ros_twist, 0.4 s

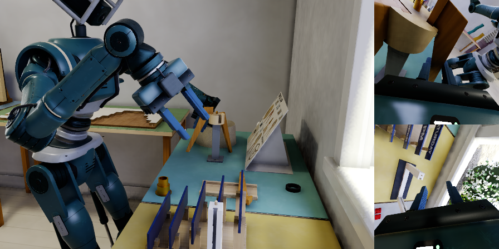R 568 -418 375, 55 27 -79, 49 66 57, 48. L 363 338 145, 0 -95 -31, -91 -13 40, 27. Base. Camera 757 -1037 553, -30 92 -27, 95 31 1

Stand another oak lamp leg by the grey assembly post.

right_twist: {linear: {x: 0.000, y: 0.000, z: 0.000}, angular: {x: 0.00, y: 0.00, z: 0.00}}
right_gripper: {position: 0.048}
left_twist: {linear: {x: 0.000, y: 0.000, z: -0.060}, angular: {x: 0.00, y: 0.00, z: 0.00}}
left_gripper: {position: 0.000}
cmd_vel: {linear: {x: 0.000, y: 0.000}, angular: {z: 0.000}}
